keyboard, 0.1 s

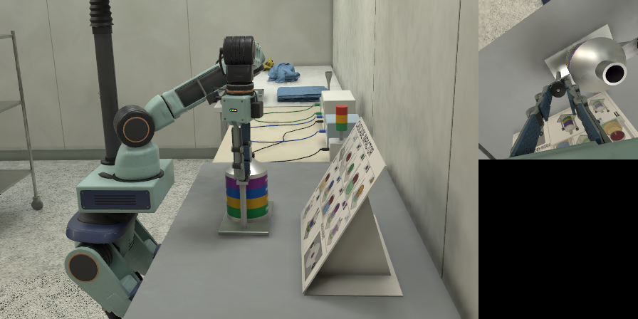R -8 415 1347, -1 100 0, 34 1 94, 30. Base. Camera 1442, -1 28 96, 100 4 0

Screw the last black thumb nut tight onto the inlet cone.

> x6
